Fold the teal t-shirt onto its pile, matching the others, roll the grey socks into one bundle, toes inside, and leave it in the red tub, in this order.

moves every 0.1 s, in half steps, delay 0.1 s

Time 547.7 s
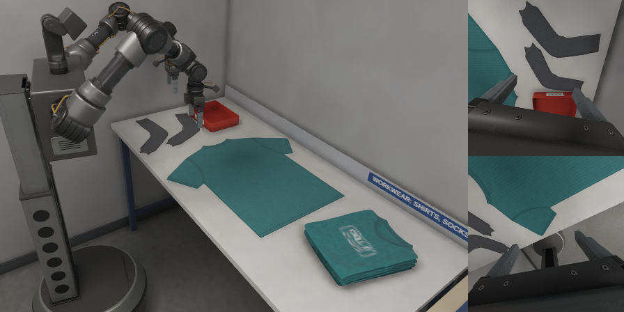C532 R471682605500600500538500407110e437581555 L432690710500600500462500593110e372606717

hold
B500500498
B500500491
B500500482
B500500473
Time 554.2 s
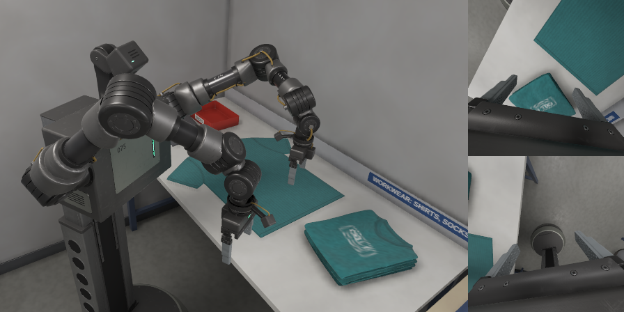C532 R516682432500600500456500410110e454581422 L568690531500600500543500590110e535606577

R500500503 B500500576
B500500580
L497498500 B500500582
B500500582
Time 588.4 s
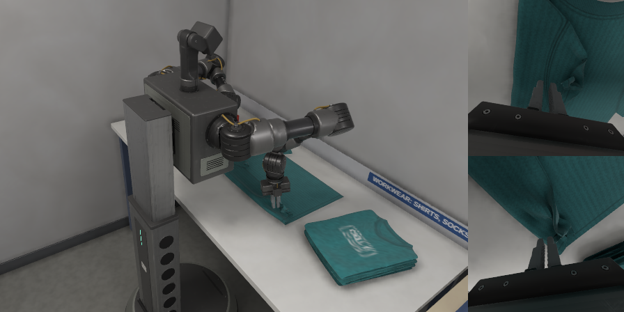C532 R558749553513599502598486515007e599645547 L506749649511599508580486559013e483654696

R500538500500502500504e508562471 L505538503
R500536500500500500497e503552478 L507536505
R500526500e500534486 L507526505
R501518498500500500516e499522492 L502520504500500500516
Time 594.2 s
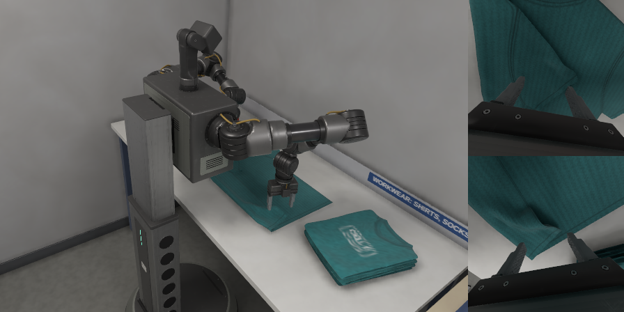C532 R564745548501600502597498525082e606638522 L510745652502600500584498554082e480649698

R583484548497484500491e505518455 L586484555499520502491
R583486548497484500500e501506481 L585488557499520502500
R576492546500486500493e499494502 L581492552500520500493
R572496543500486500500e499492512 L579496548501518498500
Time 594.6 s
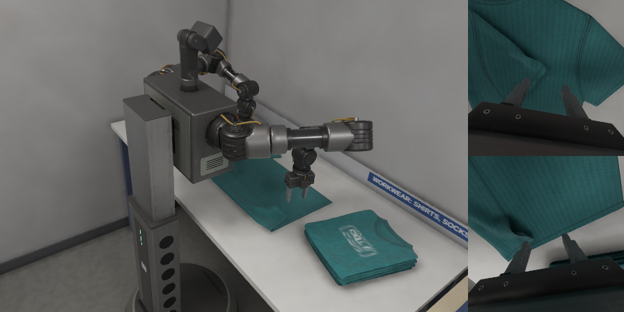C532 R581741558500600500593500536063e607640513 L528741663500600500591501542063e484645695

R566504539500486500494e499498519 L574504544501518498494
R563508539501486498500 L571508545500518500500
R563514539501488498494 L571514545500518500494
R562518541501488498500 L572518543501516498500
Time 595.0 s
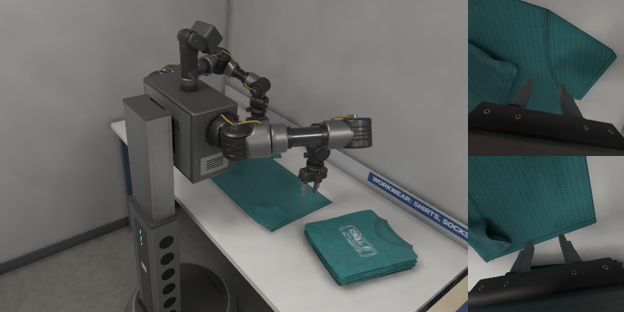C532 R595741566499600500589501545050e606639516 L544741673499600499596501529050e492644690

R560522540501486498494 L572524543501516498494
R560526537501486498500 L571528542501516498500
R555530533500488500496 L567530540501516498496
R550530533500490500500e492518546 L561532535503516500500
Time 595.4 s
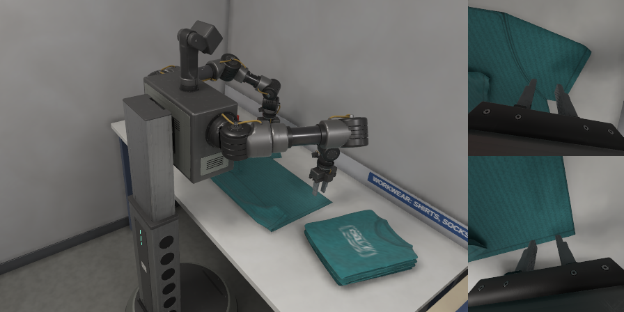C532 R608746575500600500584500554038e606643523 L559746682500600499599501517038e503649680

R539526525501492498500 L547528528503512500500
R526518516500494497500 L533520519501508498500
R511508508 L518510510501504498500
R505502503
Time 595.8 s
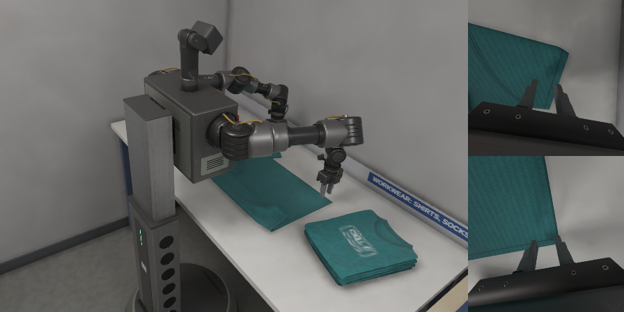C532 R616751580499600500581501559034e605646531 L569751688500600499600500508034e514659665

hold
hold
hold
R500504500 L500504500
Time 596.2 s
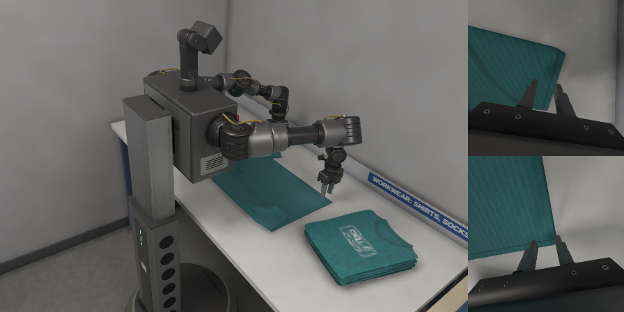C532 R617752580500600500581500559034e605647532 L570752688500600500600500507034e515660663

R500508500 L499510502
R498518499 L499520502
R500526500 L502526501
R501532498 L502530501
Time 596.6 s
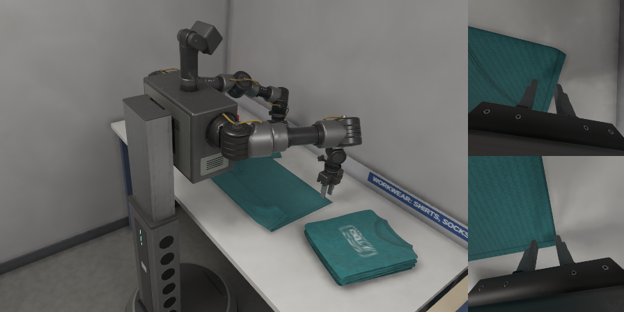C532 R617753580500600500581500559034e604648532 L570753689500600500600500508034e516662662

R501530498 L502530501
R500522497 L500524500
R500512500 L500514500
L499506502500500500497
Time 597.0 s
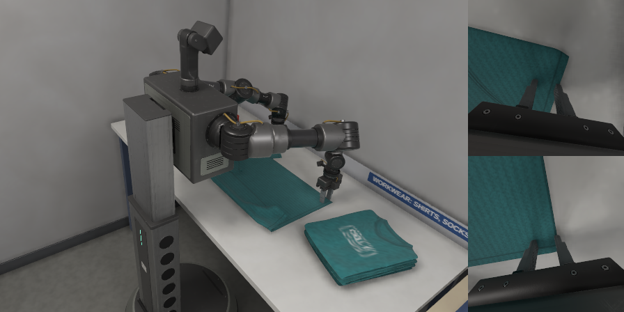C532 R617760580500600500581500559034e604652533 L570759689500600500600500508034e517669658

R500504500500500500497 L499504502500500500496
R500504500 L502504501500500500508
hold
L500504500
